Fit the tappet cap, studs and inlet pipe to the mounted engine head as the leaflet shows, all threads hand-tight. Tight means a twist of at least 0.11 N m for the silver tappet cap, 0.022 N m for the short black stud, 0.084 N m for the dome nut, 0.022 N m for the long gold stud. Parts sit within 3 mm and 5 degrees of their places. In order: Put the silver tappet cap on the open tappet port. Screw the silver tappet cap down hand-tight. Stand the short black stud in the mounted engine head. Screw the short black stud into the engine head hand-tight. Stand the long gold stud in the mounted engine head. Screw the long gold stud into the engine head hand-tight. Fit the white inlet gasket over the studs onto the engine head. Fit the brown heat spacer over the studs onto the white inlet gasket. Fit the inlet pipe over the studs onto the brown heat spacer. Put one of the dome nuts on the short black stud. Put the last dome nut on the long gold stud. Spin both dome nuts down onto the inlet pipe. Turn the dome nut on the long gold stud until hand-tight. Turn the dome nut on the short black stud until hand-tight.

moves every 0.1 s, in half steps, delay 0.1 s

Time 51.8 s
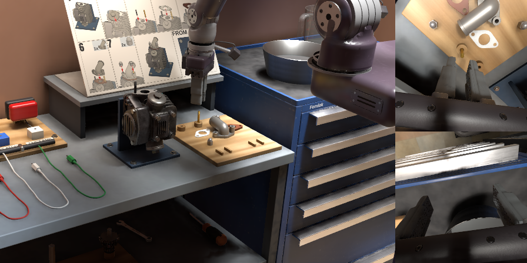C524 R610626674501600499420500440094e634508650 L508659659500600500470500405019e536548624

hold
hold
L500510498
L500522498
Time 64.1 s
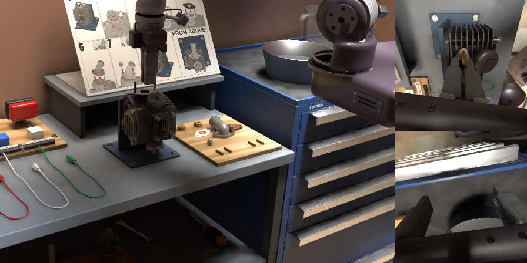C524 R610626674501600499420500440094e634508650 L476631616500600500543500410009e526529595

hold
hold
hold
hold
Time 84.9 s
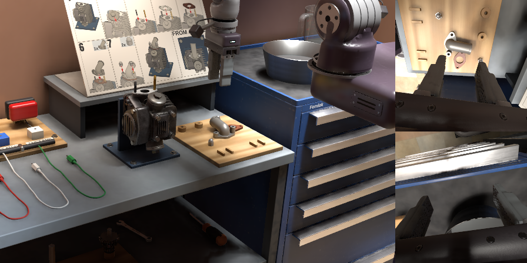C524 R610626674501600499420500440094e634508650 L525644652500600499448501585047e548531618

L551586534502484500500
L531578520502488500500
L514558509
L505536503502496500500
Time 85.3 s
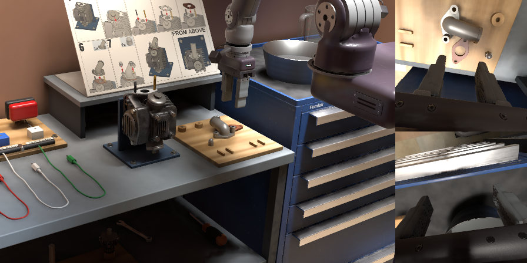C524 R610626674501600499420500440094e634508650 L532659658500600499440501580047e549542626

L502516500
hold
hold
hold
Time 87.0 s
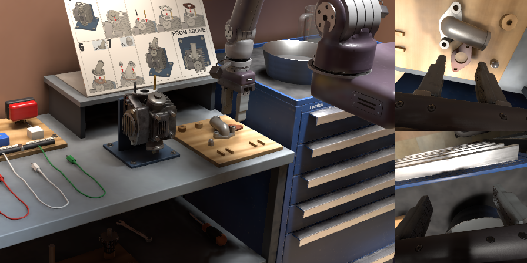C524 R610626674501600499420500440094e634508650 L532669657500600499438501578047e547551629

L502526498
L502512498
L502504498
Re496500501 Le503506493
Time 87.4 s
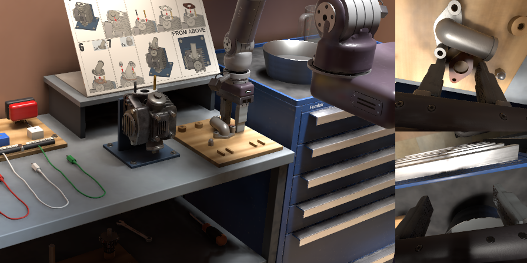C524 R610626674501600499420500440094e634508650 L532674657500600499438501578047e547554630

L500498500502500500483
hold
hold
L502498498
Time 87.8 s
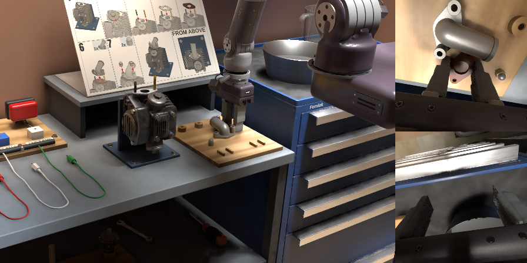C524 R610626674501600499420500440094e634507650 L532674657500600500438500578034e547555629

hold
L502498498500500500495
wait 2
L502498502
L505496503
L504484501
L502466500
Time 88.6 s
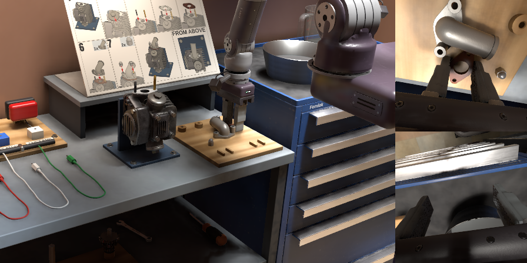C524 R610626674501600499420500440094e634507650 L533673658500600500438500578034e548554629

L499440496
L495416495500498500500
L487398489
L477388480498498500500
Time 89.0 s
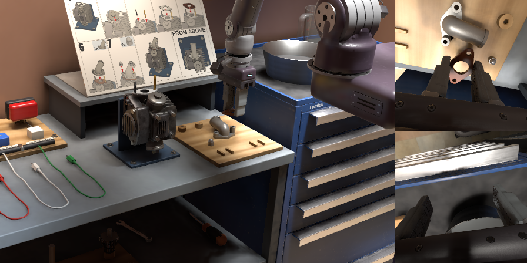C524 R610626674501600499420500440094e634507650 L532657657500600501437499578034e549541624

L467386471498496500500
L457390464
L445400457498496498500
L435408449498496498500
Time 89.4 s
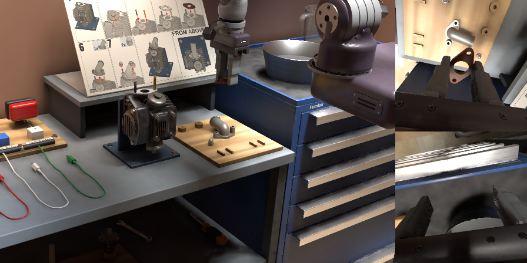C524 R610626674501600499420500440094e634507650 L523635650500600501435499576034e550525612

L425420441498496500500
L418430436498494500500
L413444431
L411456430498496500500
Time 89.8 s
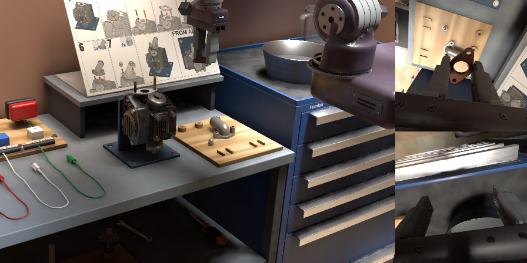C524 R610626674501600499420500440094e633507650 L506620638501600501433500574034e546518602

L408470426498496500500
L403480425498496502500
L406494427498496502500
L415508431
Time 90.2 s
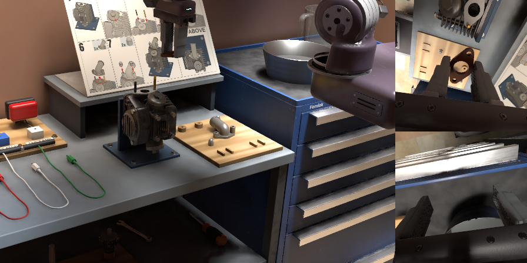C524 R610626674501600499420500440094e634507650 L486616623501600500431500572034e537520595

L433522445
L455532463
L480532482
L496526493
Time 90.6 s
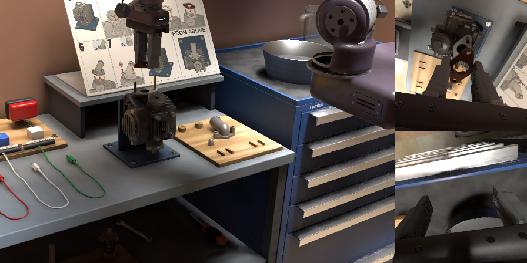C524 R610626674501600499420500440094e634507650 L475622615500600500431500572034e529525593

L502514500
hold
hold
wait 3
L504498499
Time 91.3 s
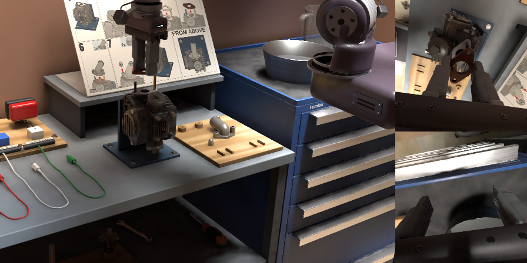C524 R610626674501600499420500440094e634507650 L476624615500600500430500572034e528526593

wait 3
L504502501500498500500
L504508501
L504510501
L502508500
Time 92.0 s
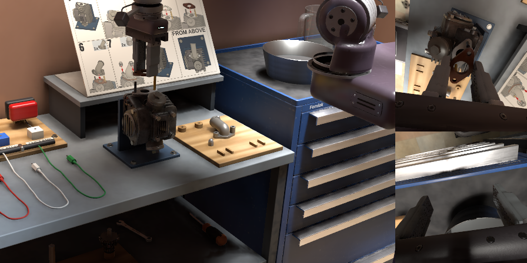C524 R610626674501600499420500440094e634507650 L476625615500600500430500571034e528527594

L502506500
L504506499
L504504499
L504502499
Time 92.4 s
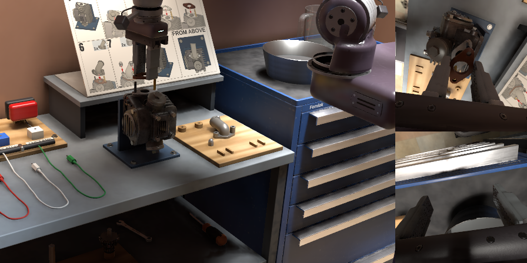C524 R610626674501600499420500440094e634507650 L476627615500600500430500571034e527528594

L502502500
hold
hold
hold
L504500499
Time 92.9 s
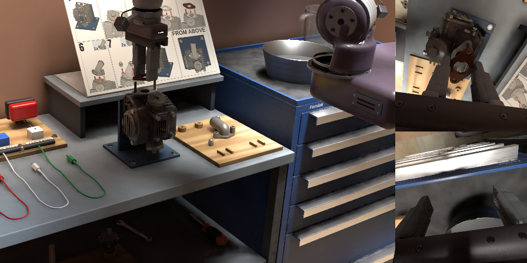C524 R610626674501600499420500440094e634507650 L476628615500600500430500571034e527528594

L504504499
L502508500
L502508500
L502512500
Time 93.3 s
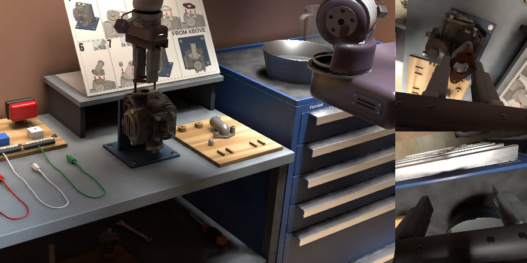C524 R610626674501600499420500440094e634507650 L476629615500600500430500571034e526529594

L502516500
L502518500
L504516499
L504512499
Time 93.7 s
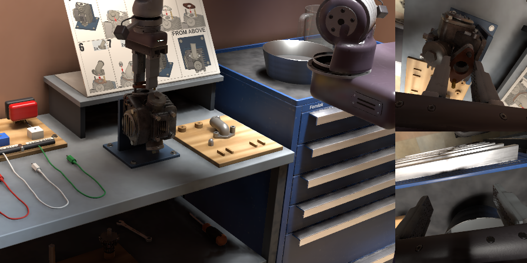C524 R610626674501600499420500440094e634507650 L476633615500600500430500571034e525531595

L502508500
L502502500502500500500
hold
hold
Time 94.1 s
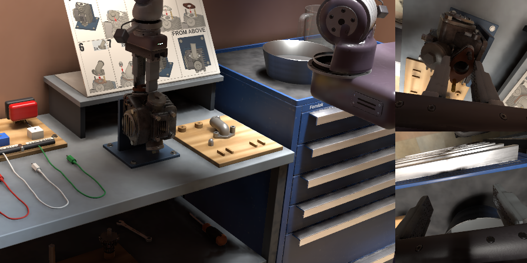C524 R610626674501600499420500440094e633507650 L476634615500600500430500571034e525532595

L502500500500500500510
L502500500500500500505
hold
hold
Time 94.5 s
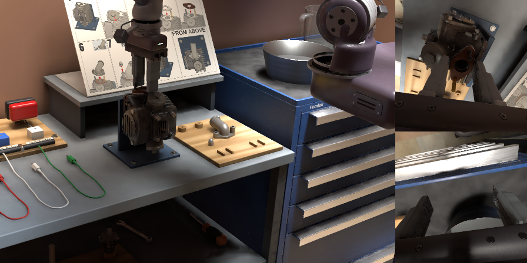C524 R610626674501600499420500440094e633507650 L476634615501600500430501571040e524532595

L502498500
L502486500
L502470500
L504454501500498502500
L509446504500492502500
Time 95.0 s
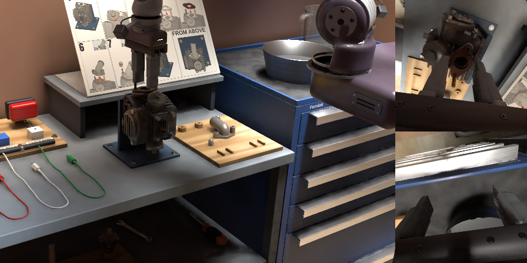C524 R610626674501600499420500440094e634507650 L476629615500600500430500571039e527529594

L527454512500480500500
L548472524500466498497
L572490539500442500500
L589504550500422500497
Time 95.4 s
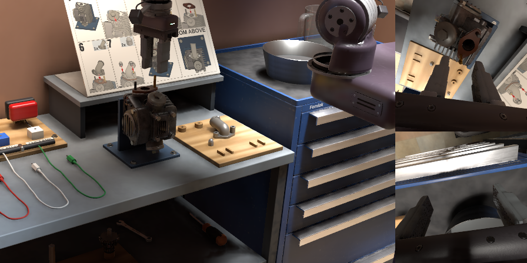C524 R610626674501600499420500440094e633507650 L485623620500600500414500551036e534523595

L598516552500408500500
L593522549500400500500
L589528548500396500500
L584534545500398498496
